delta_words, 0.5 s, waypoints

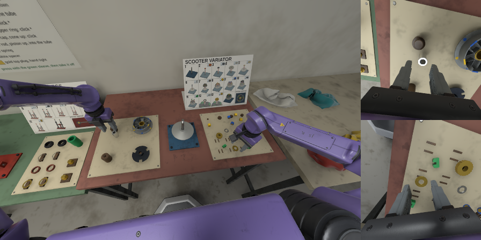R 287 561 274, 0 100 0, -56 0 83, 44. L -357 523 347, 0 100 -2, 99 1 14, 40. Base. Head -9 53. Camera 604, 0 79 61, 100 0 0

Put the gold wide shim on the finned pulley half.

R left 1 down 31 cw 11 L right 0
